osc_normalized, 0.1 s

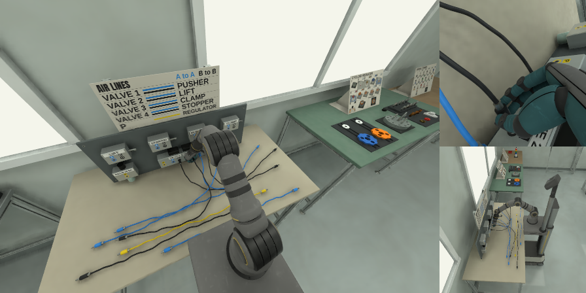R 578 53 82, 34 -24 -91, 1 97 -25, 9, tips 13 27 104, 20 49 106, 5 48 105. Base. Camera 14 127 760, 64 -28 -72, -40 -92 0

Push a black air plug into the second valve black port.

[0.011, -0.004, -0.005, 0.000, 0.000, 0.000, 1.00, 0.000, 0.000, 0.000, 0.000, 0.000, 0.000, 0.000, 0.000, 0.000, 0.000, 0.000, 0.000]
